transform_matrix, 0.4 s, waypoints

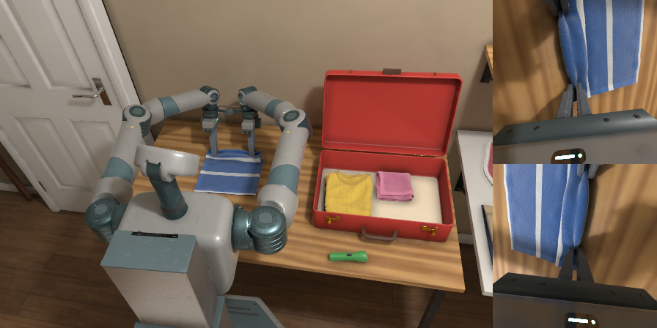R 682 -77 780, -30 0 -95, 95 -2 -30, 9. L 683 91 782, -30 1 -96, -96 2 30, 9. Base. Camera -578 -393 2050, 67 19 -72, 15 -98 -11
right matrix: 0.021 0.954 -0.299 0.682 1.000 -0.022 0.000 -0.077 -0.007 -0.299 -0.954 0.780; gripper: 0.009
left matrix: -0.026 -0.955 -0.295 0.683 -1.000 0.025 0.009 0.091 -0.001 0.295 -0.955 0.782; gripper: 0.009
base: 0.000 0.000 0.000

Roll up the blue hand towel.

right matrix: 0.021 0.954 -0.300 0.678 1.000 -0.021 0.001 -0.077 -0.005 -0.299 -0.954 0.779; gripper: 0.006
left matrix: -0.027 -0.955 -0.295 0.680 -1.000 0.025 0.010 0.092 -0.002 0.295 -0.956 0.780; gripper: 0.004
